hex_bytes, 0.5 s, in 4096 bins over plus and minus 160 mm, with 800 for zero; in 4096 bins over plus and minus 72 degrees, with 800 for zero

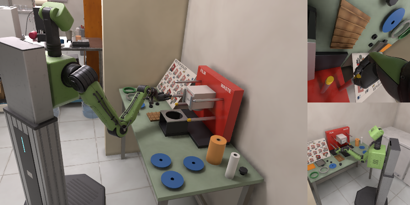R 153 628 1372, 96 0 27, -20 68 71, 8, tips 15 33 124, 24 54 126, 6 58 125, -10 43 56. Base. Camera 775, 3 44 90, 100 -8 0

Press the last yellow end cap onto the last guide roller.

7EF81289A8057FE7CEFFF800800800800800800800800800800800800800800800
